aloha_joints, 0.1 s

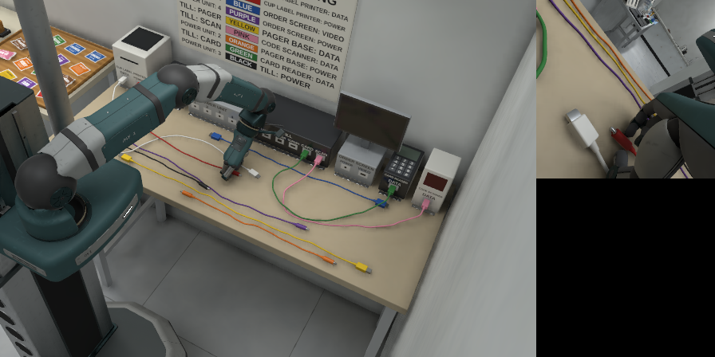R joints -74 73 58 87 164, 205 489 846, -17 0 -98, -5 -100 1, 12, tips 17 28 106, 18 66 107, 6 43 74. Torso joints 712. Base. Camera 743 -468 2039, -27 62 -74, 88 46 6
[-1.291, 1.272, 1.020, 1.521, 2.858, 0.12, 0.017, 0.028, 0.106, 0.018, 0.066, 0.107, 0.006, 0.043, 0.074, 0.712, 0.000, 0.000, 0.000]

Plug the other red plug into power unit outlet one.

[-1.291, 1.277, 1.016, 1.519, 2.856, 0.06, 0.018, 0.033, 0.106, 0.018, 0.062, 0.108, 0.006, 0.043, 0.074, 0.711, 0.000, 0.000, 0.000]
